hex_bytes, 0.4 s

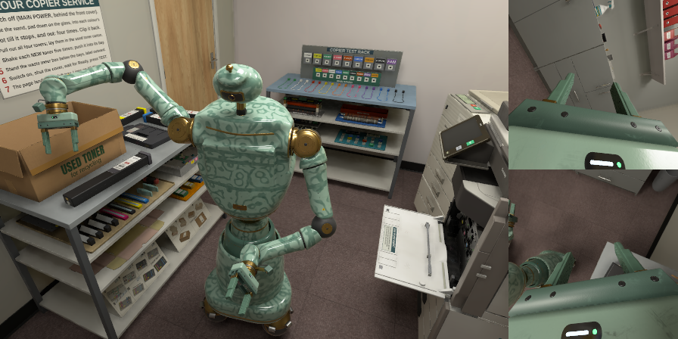R -659 487 969, 10 89 -46, -98 0 -20, 75. L -58 872 650, -25 0 -97, -51 -85 13, 68. Base. Camera 1629, 0 50 86, 100 0 0

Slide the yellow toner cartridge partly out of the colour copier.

80080080080080080051C80080080080080080062354CB3EB3A
